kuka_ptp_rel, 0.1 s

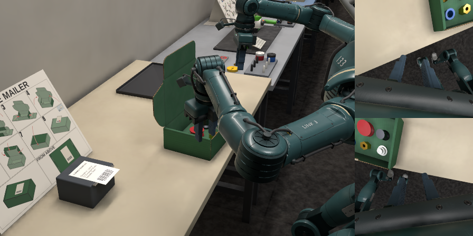R joints 95 45 -80 95 96 -99 22, 489 -205 200, 4 7 -100, 49 -87 -5, 34. L joints 86 68 -74 118 97 -90 22, 410 257 170, 11 -19 -98, -48 -87 12, 34. Torso joints 337. Base. Camera -5 1198 752, 42 -78 -46, -88 -47 -1

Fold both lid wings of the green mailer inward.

R: PTP_REL {A1 -0.04, A2 -1.26, A3 0.90, A4 -2.47, A5 0.32, A6 -0.14, A7 -7.21}
L: PTP_REL {A1 -0.36, A2 -2.02, A3 0.95, A4 -4.10, A5 1.20, A6 0.63, A7 -8.30}
